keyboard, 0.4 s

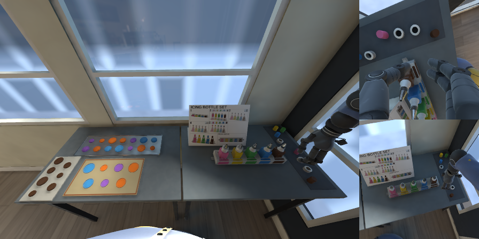R 685 596 369, 0 100 -2, -37 -2 -93, 41, tips 0 -32 176, 15 31 178, -15 31 179. Base. Camera 1527, 0 66 75, 100 1 0

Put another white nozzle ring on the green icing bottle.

> d75 f47 s14 q30 x1
